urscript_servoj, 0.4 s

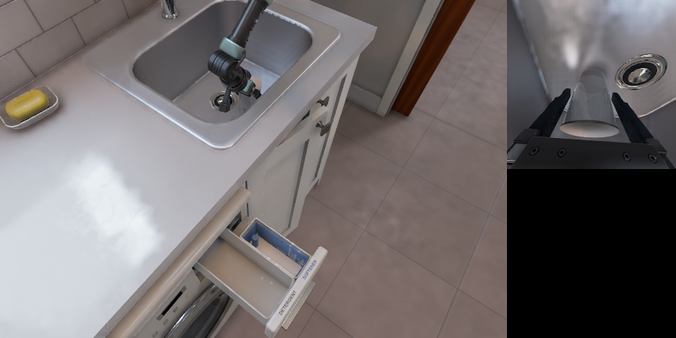R joints 57 66 -134 87 -125 78 -9, 323 -170 21, -23 -44 -87, 89 -46 0, 80. Torso joints 692. Camera 261 578 776, 4 -54 -84, -100 -6 -1
servoj([1.0012, 1.1541, -2.3444, 1.5147, -2.1897, 1.3616, -0.1551])
rq_move(0)
set_torso([0.692])

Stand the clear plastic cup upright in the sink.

servoj([1.0142, 1.1649, -2.3421, 1.5409, -2.1937, 1.3538, -0.1507])
